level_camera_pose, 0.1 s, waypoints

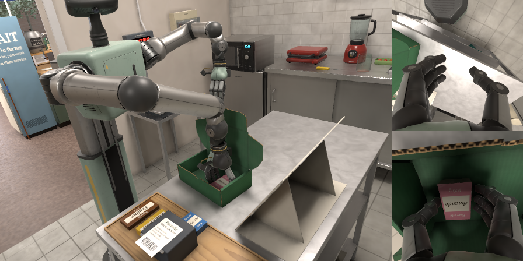R 31 633 814, 1 100 0, -64 1 76, 66, tips 0 -43 145, 23 41 147, 0 41 147, -23 41 147. L 70 431 1219, -8 99 -15, 41 17 89, 46, tips 0 33 145, 23 -31 146, 0 -31 147, -23 -31 146. Base. Camera 1516, -5 44 90, 99 11 0
R508658454501600500436501576066t500500500i500500500m500500500r500500500 L517608555492599485541517589046t500500500i500500500m500500500r500500500 B500500500

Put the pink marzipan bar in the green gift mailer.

R508658454501600500436501576067t500499500m500501500 L518608555i500501500m500499500
